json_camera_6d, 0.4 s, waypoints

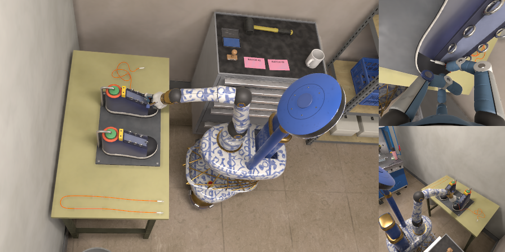R -215 -126 2105, -59 9 80, 4 -99 14, 27, tips 0 29 102, 16 9 133, -15 9 133. Base. Camera 1962, 17 -43 -89
{"arm": {"position": [-0.215, -0.126, 2.105], "rotation": [-0.804, -0.112, -0.584, 0.037, -0.990, 0.138], "gripper": 0.027, "thumb": [0.000, 0.029, 0.102], "index": [0.016, 0.009, 0.133], "middle": [-0.015, 0.009, 0.133]}, "base": [0.000, 0.000, 0.000]}

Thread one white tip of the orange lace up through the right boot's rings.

{"arm": {"position": [-0.226, -0.114, 2.118], "rotation": [-0.810, -0.116, -0.575, 0.019, -0.985, 0.172], "gripper": 0.027, "thumb": [0.000, 0.028, 0.102], "index": [0.015, 0.009, 0.133], "middle": [-0.015, 0.009, 0.132]}, "base": [0.000, 0.000, 0.000]}
